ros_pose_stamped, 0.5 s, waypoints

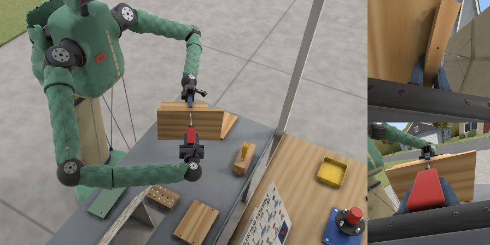R 738 -134 352, -49 87 0, 87 49 0, 42. L 638 40 351, 51 -86 0, 1 1 100, 18. Base. Camera 1259 -1173 1612, -34 62 -71, 87 49 2
right_pose: {position: {x: 0.7382, y: -0.1337, z: 0.3520}, orientation: {x: -0.355, y: -0.613, z: -0.356, w: 0.609}}
right_gripper: {position: 0.0418}
left_pose: {position: {x: 0.6379, y: 0.0396, z: 0.3511}, orientation: {x: 0.680, y: 0.191, z: 0.182, w: 0.684}}
left_gripper: {position: 0.0176}
base: {forward: 0.0000, left: 0.0000, turn_left: 0.000}

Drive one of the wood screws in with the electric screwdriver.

right_pose: {position: {x: 0.7303, y: -0.1201, z: 0.3530}, orientation: {x: -0.353, y: -0.610, z: -0.354, w: 0.614}}
right_gripper: {position: 0.0318}
left_pose: {position: {x: 0.6428, y: 0.0308, z: 0.3534}, orientation: {x: 0.677, y: 0.187, z: 0.184, w: 0.687}}
left_gripper: {position: 0.0014}
base: {forward: -0.0001, left: 0.0000, turn_left: -0.001}
